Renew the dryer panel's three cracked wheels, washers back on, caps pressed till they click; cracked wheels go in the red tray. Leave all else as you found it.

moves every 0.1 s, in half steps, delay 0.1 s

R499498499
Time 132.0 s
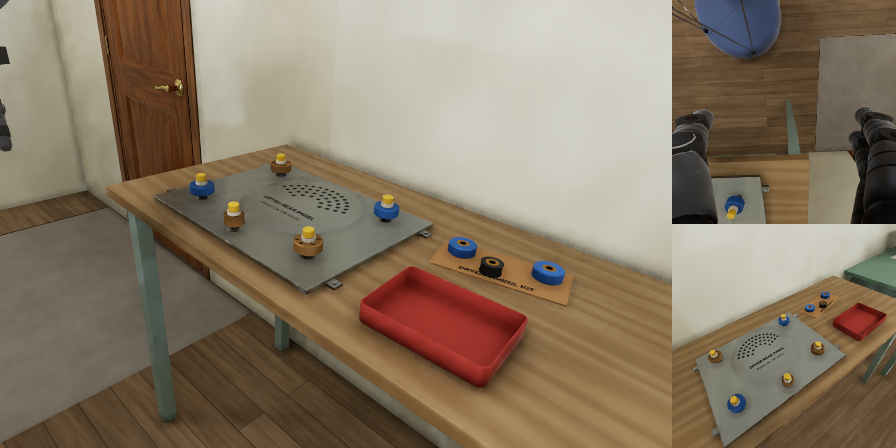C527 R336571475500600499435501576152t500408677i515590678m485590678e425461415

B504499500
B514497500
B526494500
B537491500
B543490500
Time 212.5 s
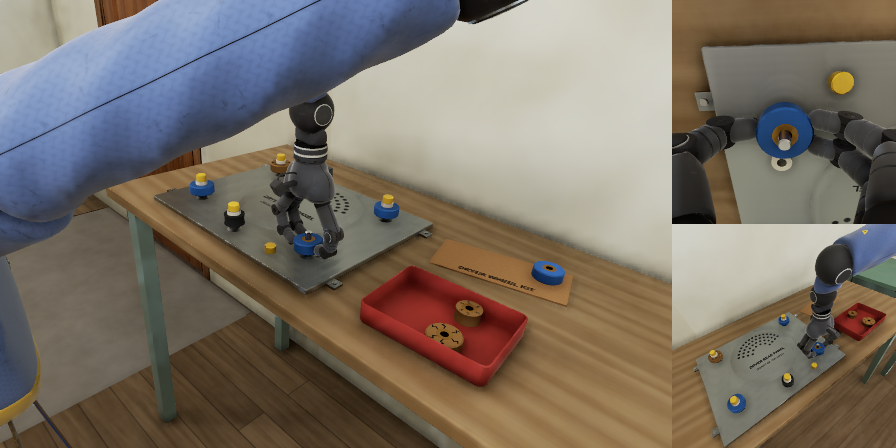C527 R493612445500600500434500575049t500463662i515534661m485535661e525488349

R497490500t500498503i500502504m500502504
R497490500t500496506i500503506m500503506
R499488501t500496506i500503506m500503506
R497478500i500503504
R497466500t500503498i500497493m500495493
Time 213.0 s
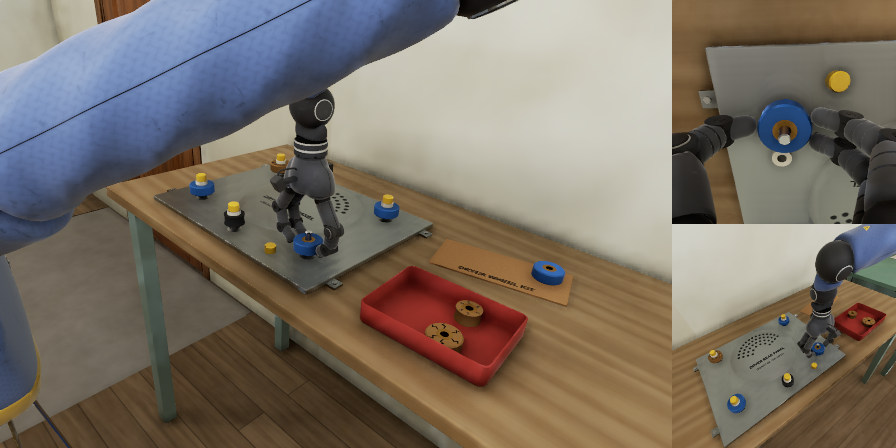C527 R494610445500600500434500575058t500458669i515538668m485540668e524487349

R497454500t500516489i500490492m500488491e491478483
R502450504t500514489i500490493m500489492e488476486
R526464527500500500500t500509492i500491497m500491497e495488506
R553490549t500501497i500494499e501504528
R553524549t500499500
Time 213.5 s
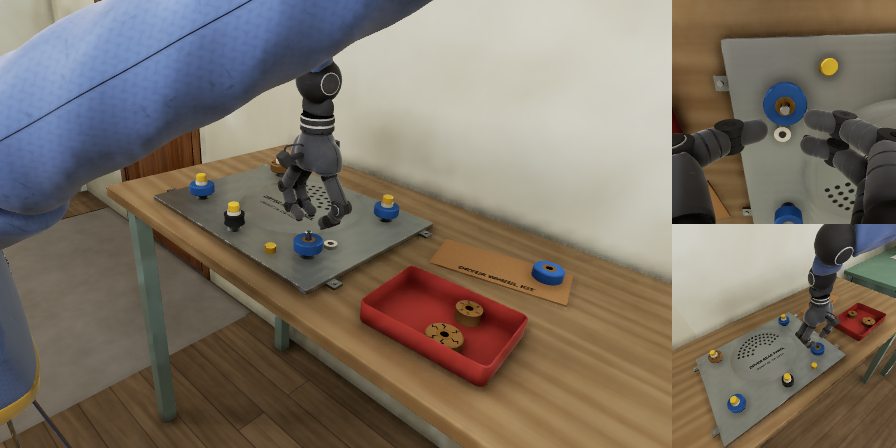C527 R498600449500600500434500575033t500472658i515527660m485528660e522482347

R537544534t500500501
R518544516t500502501m500499500
R504532504
R497516500
hold
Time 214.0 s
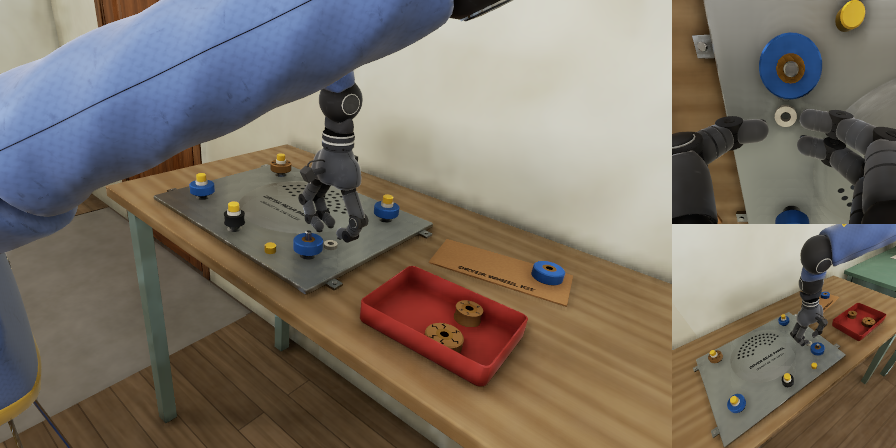C527 R505610455500600500434500575030t500473659i515525660m485525660e524488354

hold
hold
R496514499
R496528499e507516504
R496530499e506516508
R497522500t500504499i500496500m500496500
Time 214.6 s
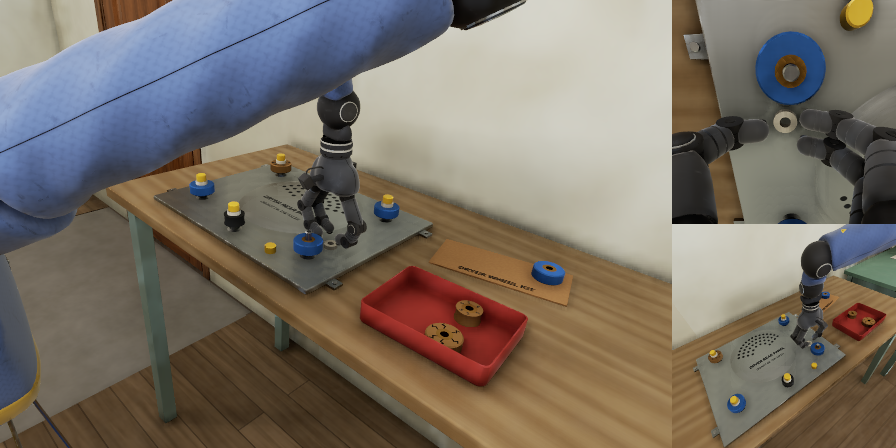C527 R505613455500600500434500575029t500473659i515525660m485525660e525490355

R497514500t500507499i500494500m500493500
R497506500t500502499i500499500m500498500
Rt500501500i500498500m500498500
Rt500502500i500495500m500495500
Ri500496500m500495500
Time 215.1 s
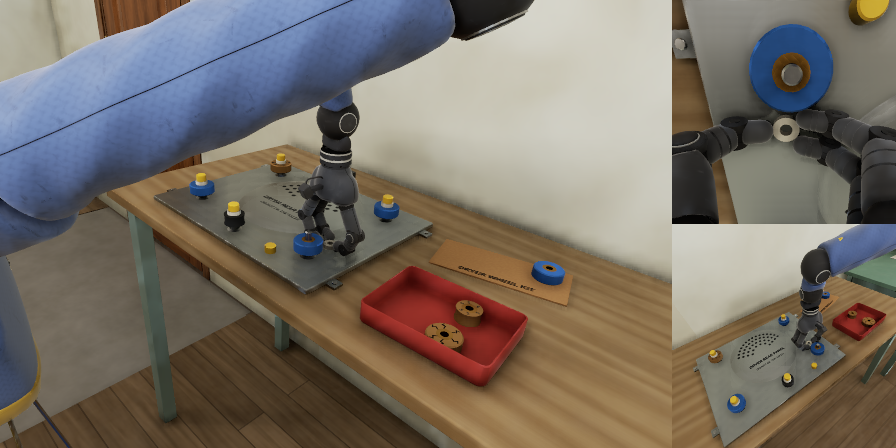C527 R505617455500600500434500575022t500477658i515521660m485521660e526492356

Rt500504500i500495500m500495500
Rt500501500i500499500m500500499
Rt500503498i500497498m500498498
Rt500506496i500495497m500495497
Rt500507496i500494497m500494497
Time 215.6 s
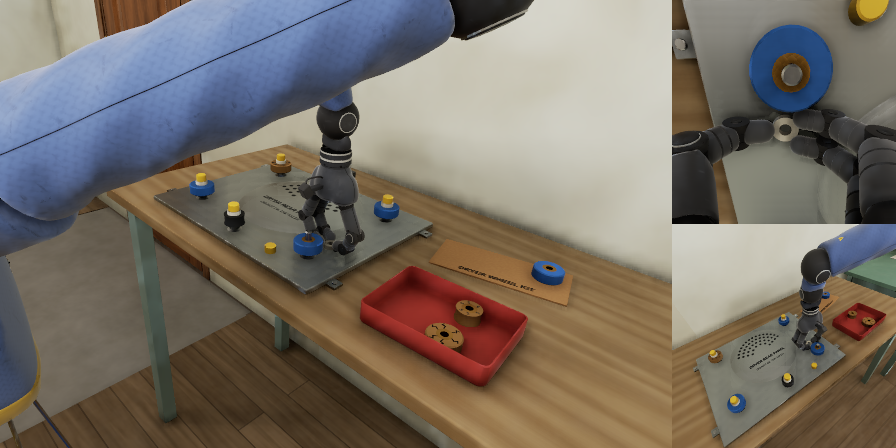C527 R505617455500600500434500575016t500479659i515518660m485518660e526492356

R497496500t500508496i500493497m500493497
R497488500t500507497
R497474500
R497454500m500493497
R494440497e488472483
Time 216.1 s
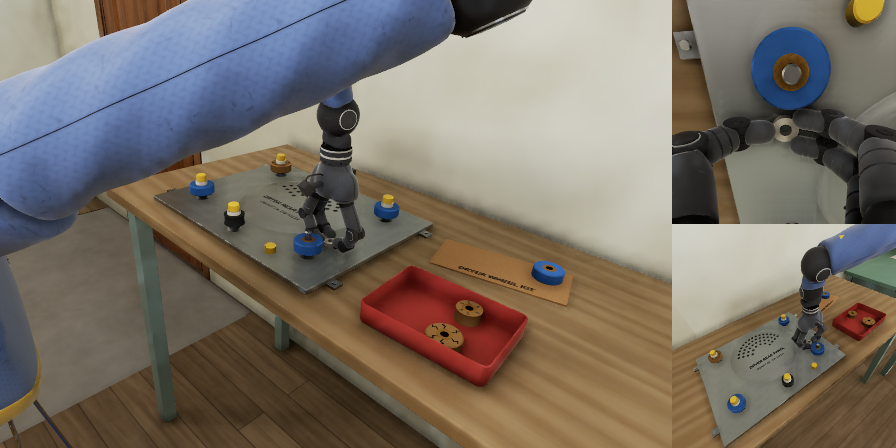C527 R505615455500600500434500575015t500480657i515518660m485517660e525491355

R484436488e486468476
R471444476e489474471
R458466463e496486469
R452490461e502496472
R462502470e504502481
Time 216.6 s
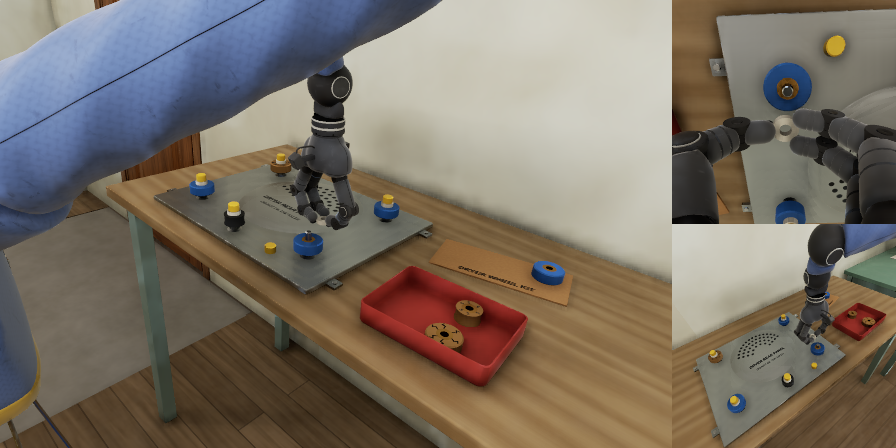C527 R499601450500600500434500575015t500480658i515518660m485517660e522483348

R475506482
hold
R494500497
hold
hold
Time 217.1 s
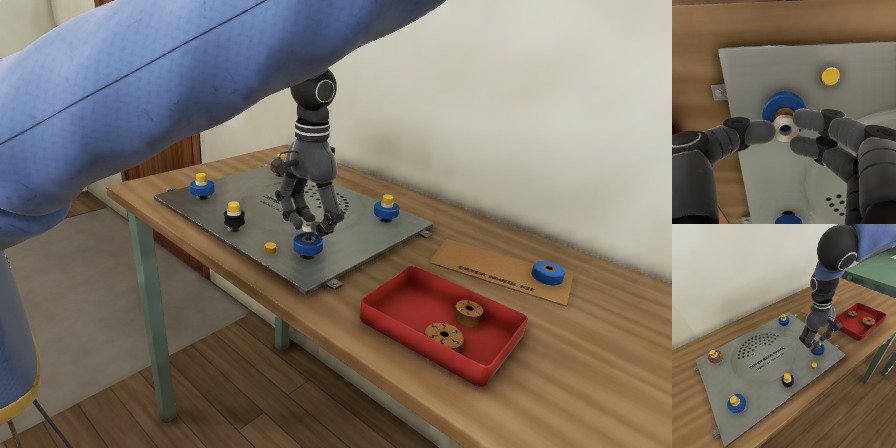C527 R494603446500600500434500575015t500480658i515518660m485517660e522483346

hold
R497500500
R496504502
R496506502
R499508501
R497508500
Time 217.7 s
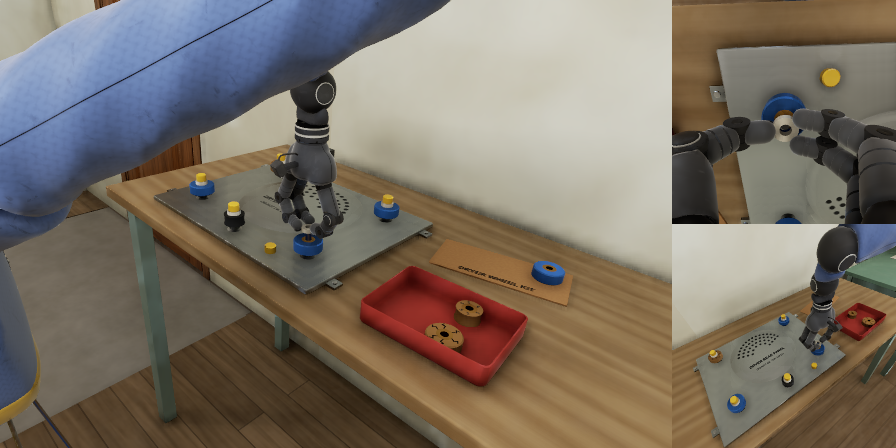C527 R494604446500600500434500575015t500480658i515518660m485517660e523484347

R497508500
R497508500
R497510500
R497510500
R497508500
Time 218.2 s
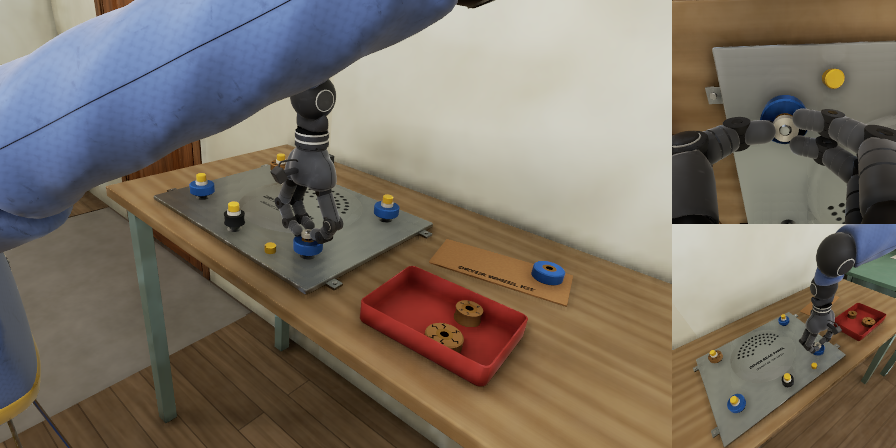C527 R494607446500600500434500575015t500480658i515518660m485517660e524486347

hold
hold
hold
R497496500t500504499i500495498m500496498
Rt500501500i500499500m500499500
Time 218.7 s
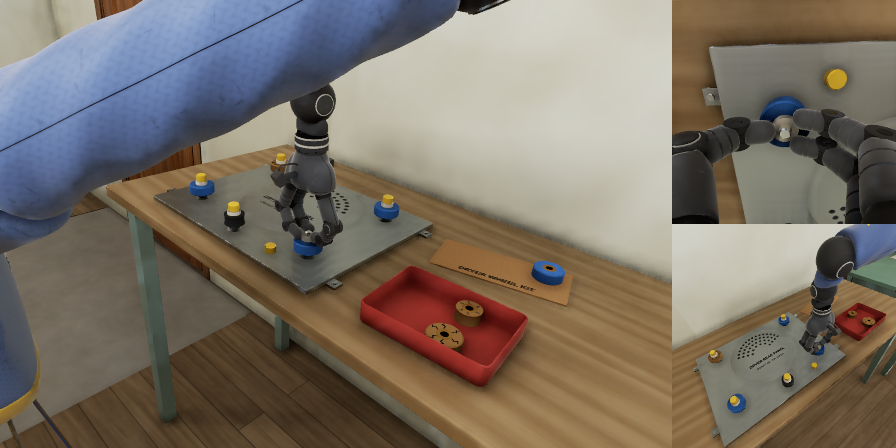C527 R494608446500600500434500575015t500480658i515518660m485517660e524487348

R497496500t500499500i500501500m500501500
R497494500t500497500i500503500m500503500
R497488500t500496500i500504500m500504500
R497482500t500499500i500501500m500502500
R497476500t500498500i500503500m500503500e494490492
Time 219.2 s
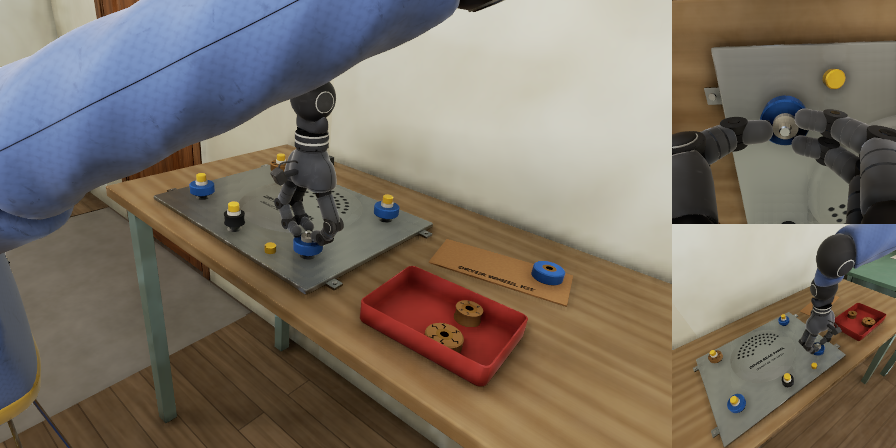C527 R494607446500600500434500575021t500477658i515521660m485520660e524486347

R494474500e493486493
R470480502e494490503
R443488502t500500501e495492514
R427498503m500501500e494492524
R424502503
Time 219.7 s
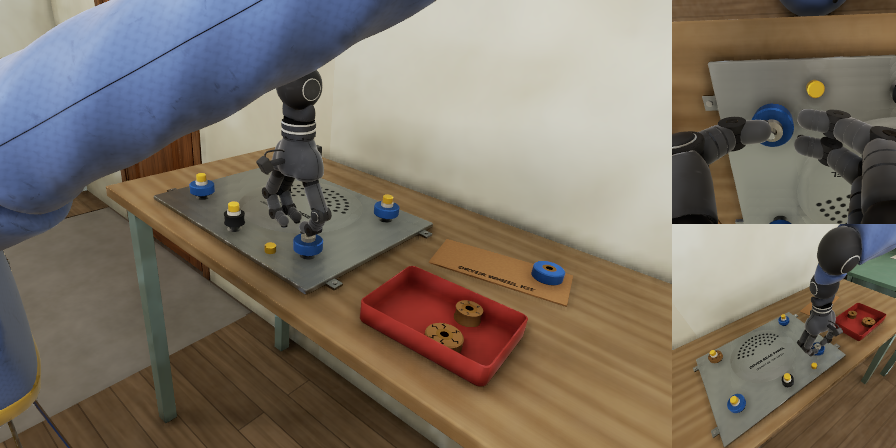C527 R486602446500600500434500575024t500475658i515523660m485522660e522482348

R438514502
R459526500
R480532501
R493528502
R497516500
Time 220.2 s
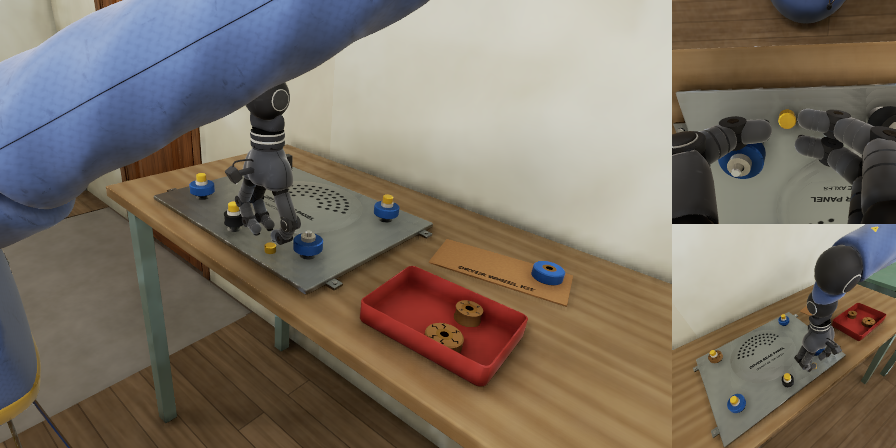C527 R475609446500600500434501575024t500476659i515523660m485523660e521483356

hold
hold
hold
R502504504
R504512507
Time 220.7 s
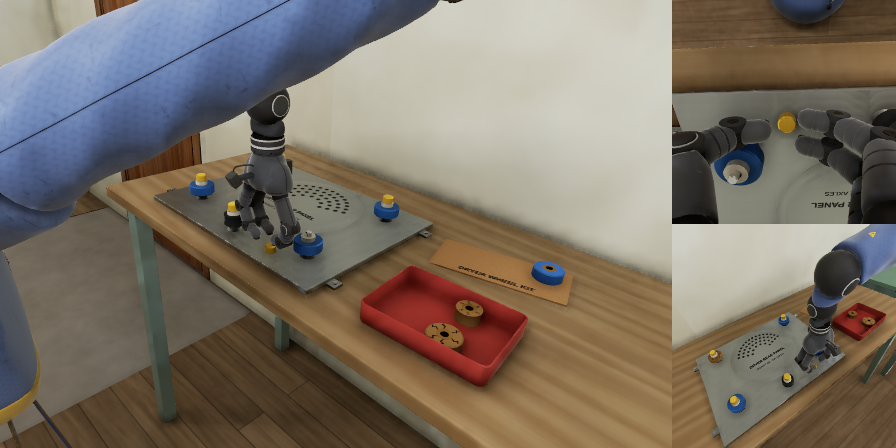C527 R475610446500600500434500575024t500476659i515523660m485523660e522485357

R502518504e507512504
R499520501e507512504
R496518502e507512504
R496514502t500505500i500495500m500496500
R497508500m500495500
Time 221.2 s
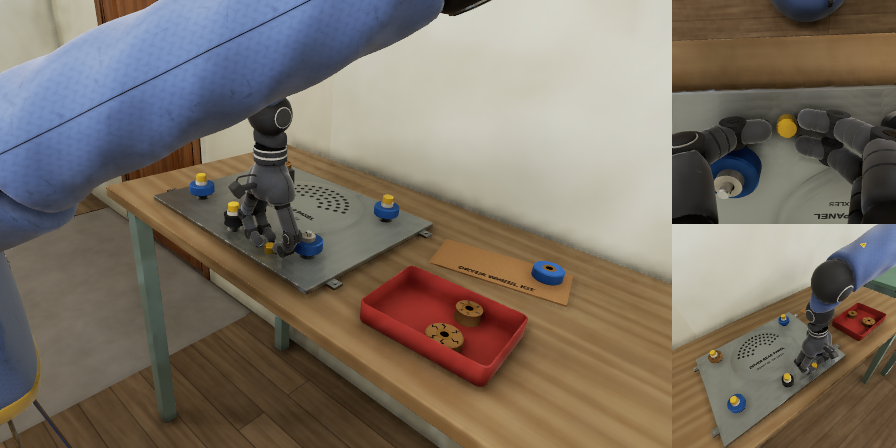C527 R476615447500600500434500575024t500476659i515523660m485523660e523488359

R497504500t500505500i500495500m500495500
R497502500t500503500i500495500m500495500
Rt500503500i500495500m500495500
Rt500500499i500498499m500498499
Rt500504497i500497498m500497498
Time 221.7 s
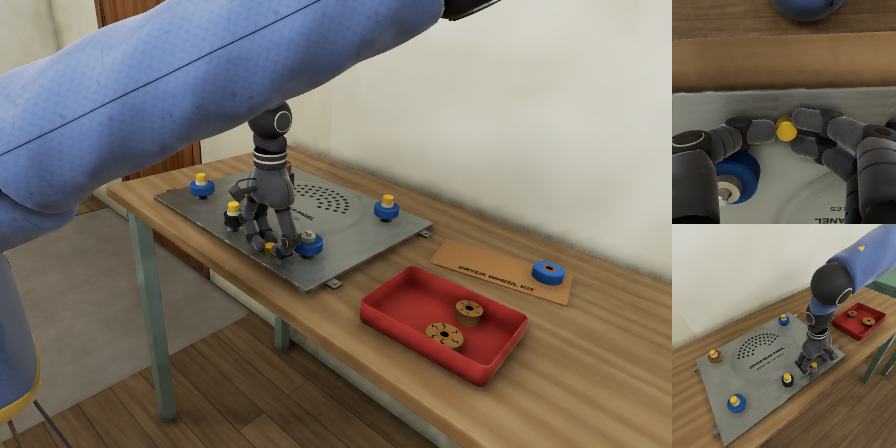C527 R476617447500600500434500575013t500481659i515516661m485517661e523489360

Rt500506495i500495496m500495496
hold
R497496500t500507497i500493498m500494498
R496486499i500494498m500494498
R496472499
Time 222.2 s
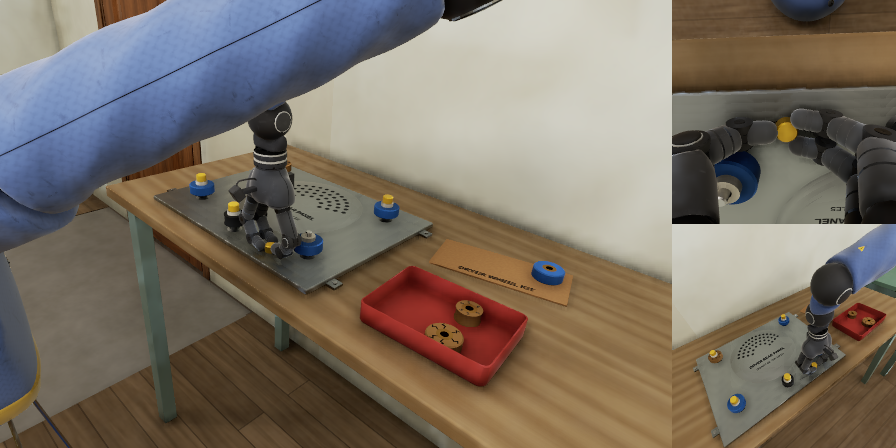C527 R476616447500600500434500575011t500482657i515516660m485516659e523489360

R497456500i500494497
R503444500e491472472
R521440498500502500500e491472459
R545446496e495482452
R566466493e505500453
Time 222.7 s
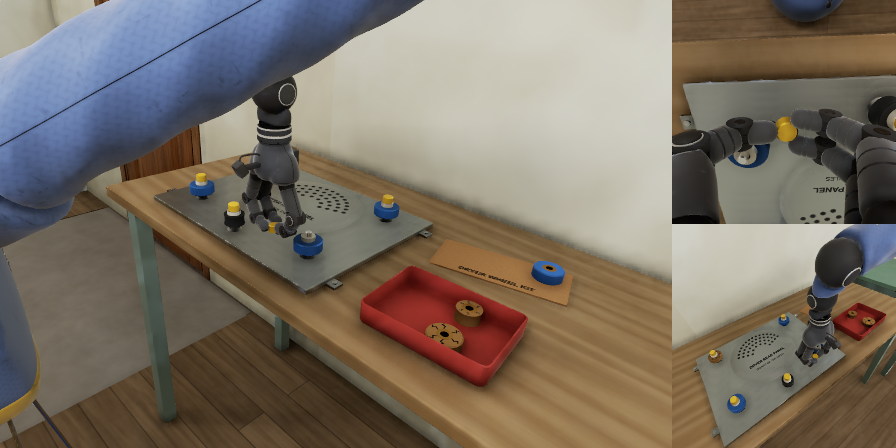C527 R479604447500600500434500575011t500483657i515515660m485516660e521482354

R575488493e510510460
R561504494
R535506497
R513502498
hold
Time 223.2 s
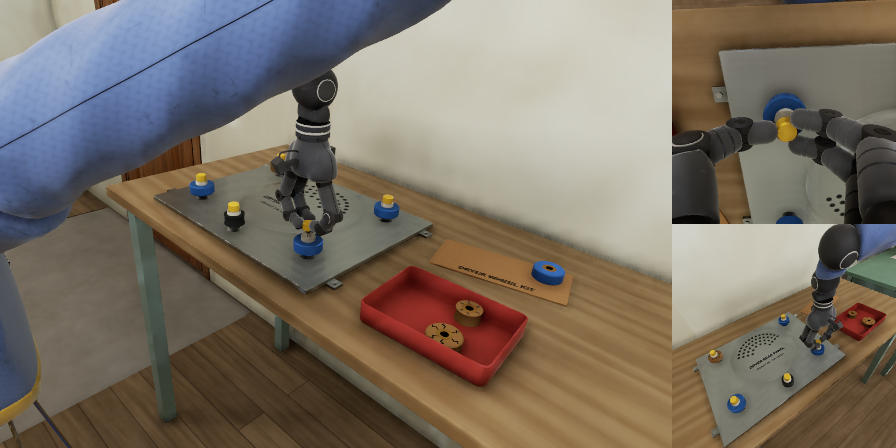C527 R494602445499600500434499576011t500483657i515515660m485516660e522484345

R497498500
hold
hold
R496498502
R493500502t500506498m500493497
R494506500
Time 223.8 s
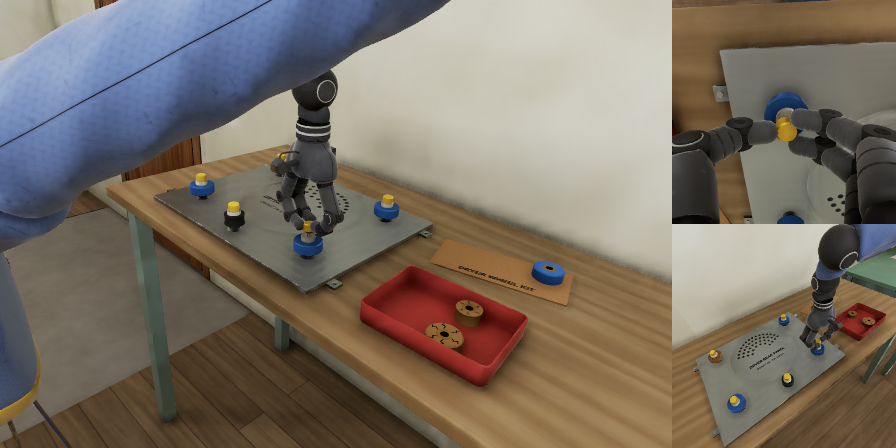C527 R494603445500600500434500576011t500483657i515515660m485516660e522484345

R497508500
R497508500
R497508500
R497508500
R497504500
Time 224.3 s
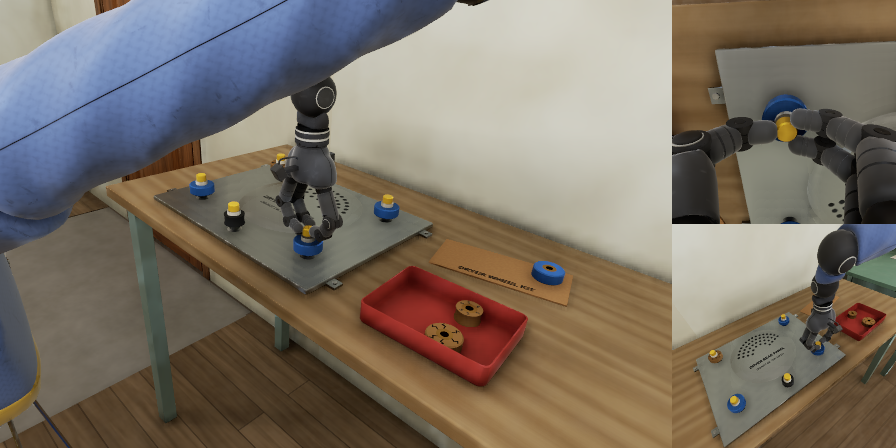C527 R494605445500600500434500576010t500482658i515515660m485516660e523485346

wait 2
R497500500t500504498i500496498m500495497
R497498500t500501499i500499499m500498499
Rt500499500i500501500m500501500
R497494500t500498500i500502500m500502500
R497482500t500497500i500504500m500504500
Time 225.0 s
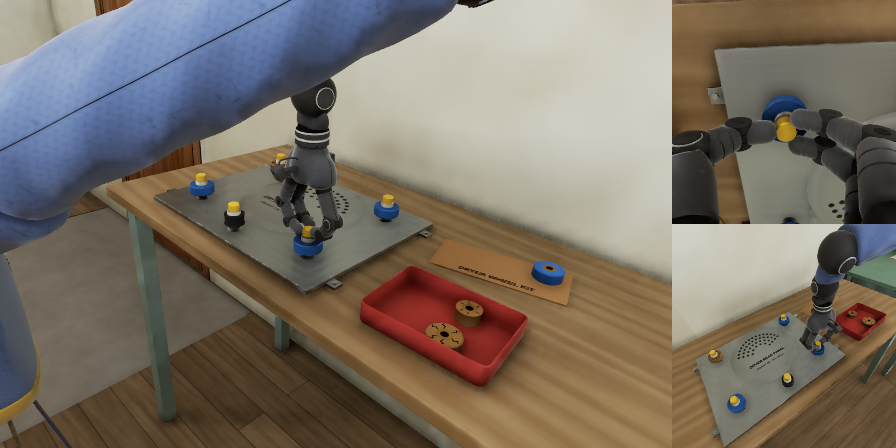C527 R494605445500600500434500576012t500481658i515516660m485516660e523485346

R494472503t500496500i500505500m500506500
R484474515t500490501i500512500m500512500e490484510
R474484528t500492500i500509500m500509500
R474496528t500495500
R482506519m500501500
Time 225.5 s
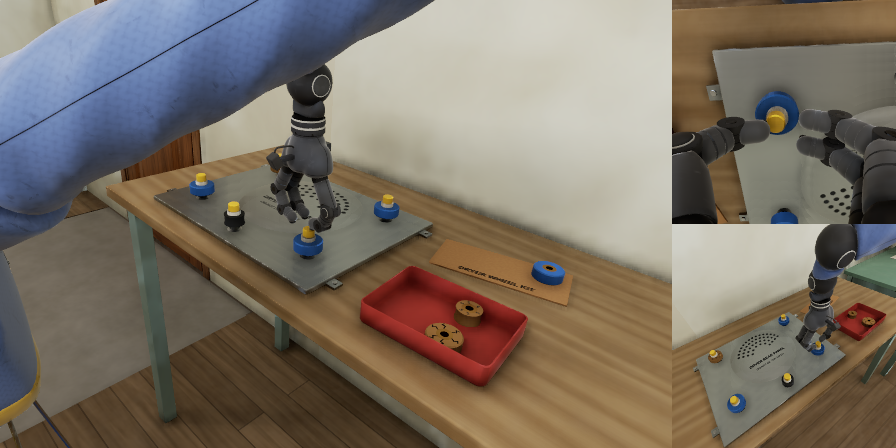C527 R491601448500600500434500576031t500473658i515526660m485526660e521482349

R492512509
R496516502
R497522500t500499501
R496530502
R496528502t500498505
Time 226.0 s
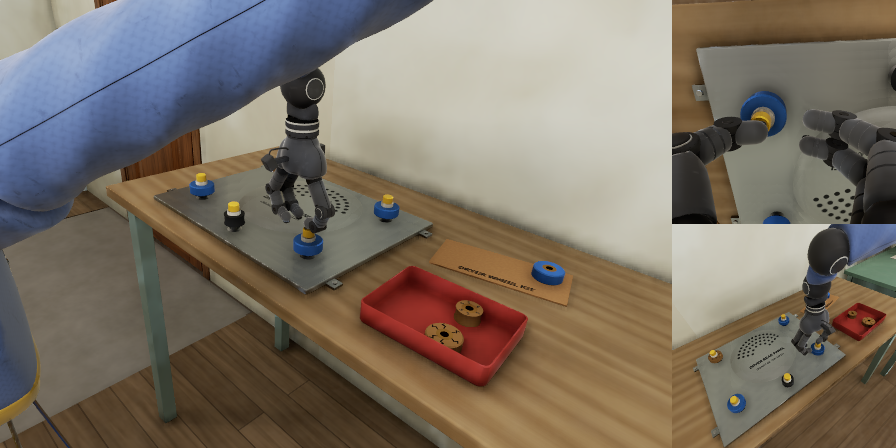C527 R489603451501600500435501576032t500473655i515528660m485527660e522483353

R496524502
Rt500498508
Rt500497509
Rt500497510
R496516502t500496510
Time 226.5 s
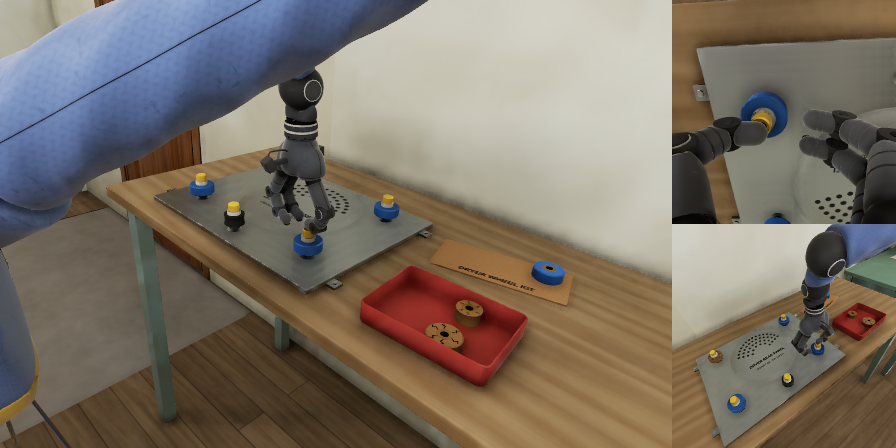C527 R490604451502600499435502576033t500472653i515528660m485527660e521483355

R496510502t500496511e508510483
R496502502
R496492502t500495509
R497484500
R497480503t500493504i500502500m500502500
